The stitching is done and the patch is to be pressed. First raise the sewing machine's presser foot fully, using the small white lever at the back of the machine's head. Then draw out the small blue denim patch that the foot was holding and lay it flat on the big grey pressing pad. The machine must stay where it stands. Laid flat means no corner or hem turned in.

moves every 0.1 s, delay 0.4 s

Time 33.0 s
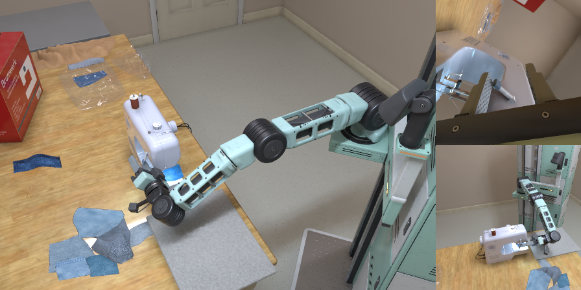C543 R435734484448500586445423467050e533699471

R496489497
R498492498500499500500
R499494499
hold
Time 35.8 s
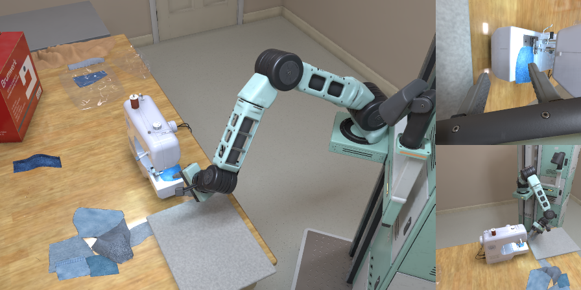C543 R471754477448570549449428548056e540651492

hold
hold
R497503503
R493507506
R489511510
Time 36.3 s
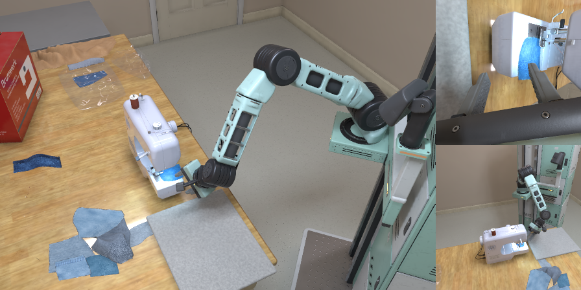C543 R471756480450572548448430549056e540650495

R489512510
R492512508
R497510503
R502505496
R504501491
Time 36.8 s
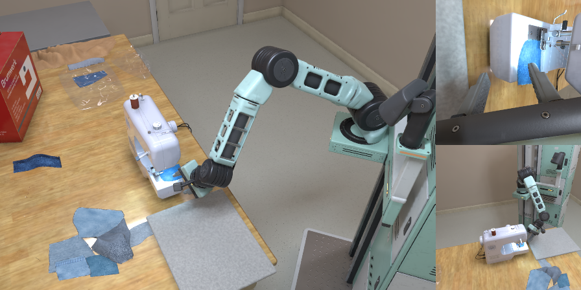C543 R468759483450572548448431549056e537654496

R506501488
R506501487
R506501487
R505500489500500500488
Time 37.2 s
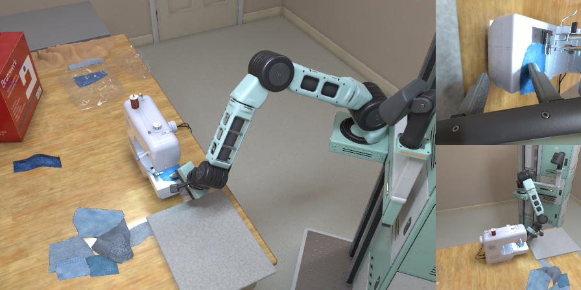C543 R466762483449571548448430549057e536656495

R501494496502500502500
R497488502504500504460
R494484505505500505460
R495486504504500504461
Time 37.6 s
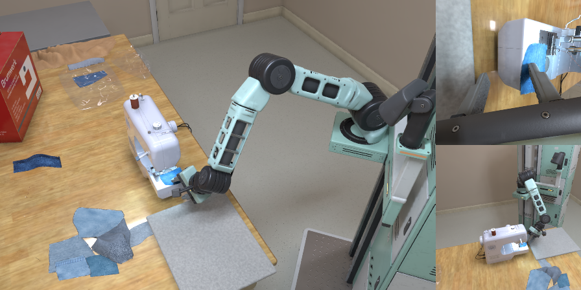C543 R468762479449571548448430549056e537657492

R497492502502500503500
R499496501
hold
hold
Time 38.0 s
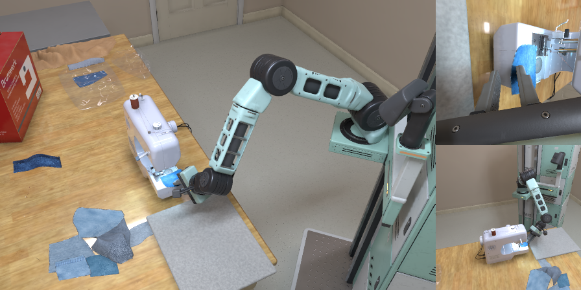C543 R467758479446566552452425545003e538655490

hold
R505497494500498499500
R510495488500497499500
R515492478499495499500
R517492472498492498500
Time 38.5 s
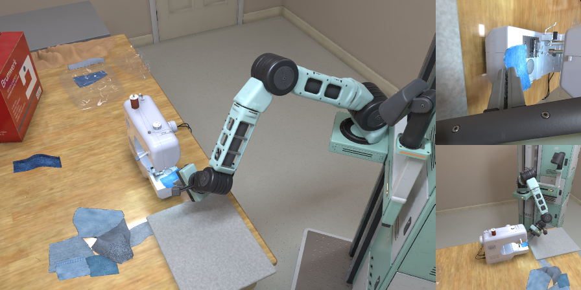C543 R466756480444564553454423544002e538655490

R514493466498488498500
R509496464499485498500
R505498461499482498500
R502500461499481498500
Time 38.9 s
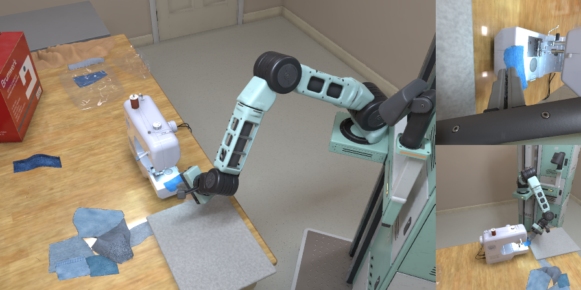C543 R471754472442566547449425542002e541651488

R500501462499481498500
R500501462499481499500
R501501463499481499500
R502501466499482498500
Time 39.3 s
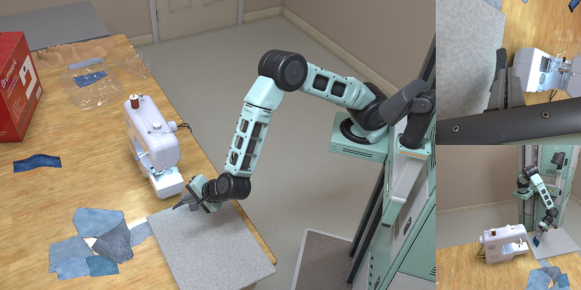C543 R473753459436568534440427532002e542649486

R501500475500487499500
R501499484500492499500
R501499492500496500500
hold
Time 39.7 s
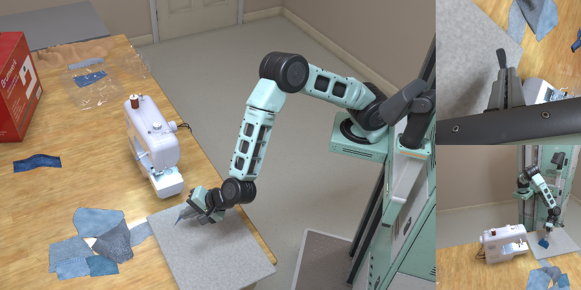C543 R473754442430570514431429513002e543650484

hold
hold
hold
hold
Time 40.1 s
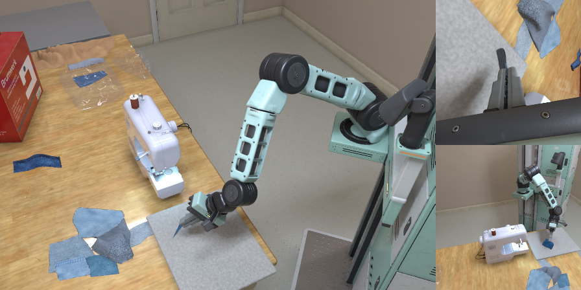C543 R474754438430571508430429508002e543650484

hold
R507503499
R515508498
R524514496
R530518496
R531521496
R528521497
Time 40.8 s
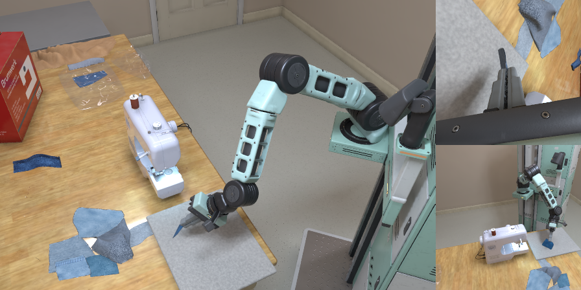C543 R476756438430571508430429508002e543650483

R523519497
R518515497
R515512498
R512509499
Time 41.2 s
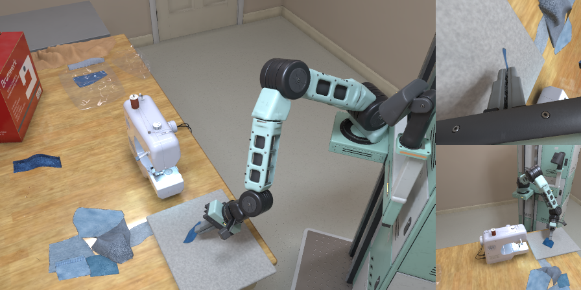C543 R487764437430571508430429508002e543653479

hold
R503501499
hold
R501500500
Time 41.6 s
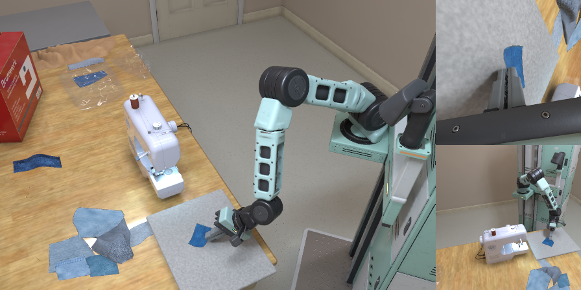C543 R494769436430570508430429508002e543656476

hold
R500498501500500500511
R497495500
R496495500500500500514
hold
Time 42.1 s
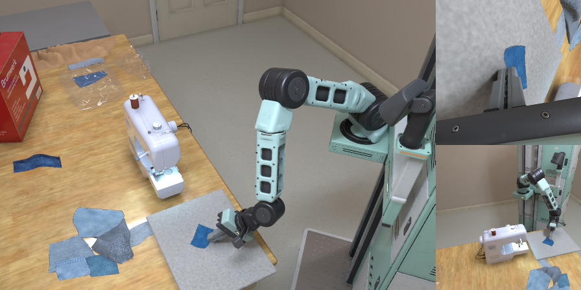C543 R494770436430571508430429508002e543656476

hold
hold
R504498500
R509498499
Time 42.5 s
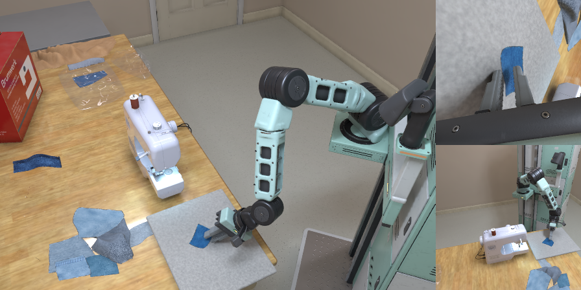C543 R493769436430571508430429508016e543655476

R514496498500499500506
R517492497
R516482498500500498513
R514470498500501497500
R511460499499501496521
